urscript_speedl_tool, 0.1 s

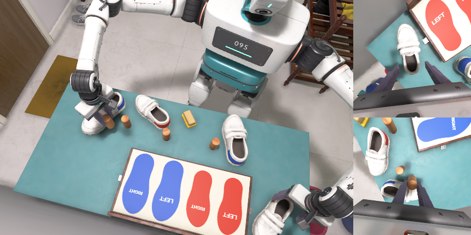R -250 818 359, 0 100 0, -60 -1 -80, 32. L 430 859 36, 0 100 0, -73 0 68, 90. Base. Camera 961, 3 91 41, 100 -3 0

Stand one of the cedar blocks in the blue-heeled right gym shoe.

speedl(in_tool([-0.066, -0.081, -0.134, 0.01, 0.03, -1.44]), a=5) # right
rq_move(254) # right
speedl(in_tool([-0.014, 0.185, -0.141, -0.03, -0.03, -0.34]), a=5) # left
rq_move(130) # left
set_base([0.000, 0.000, 0.00])
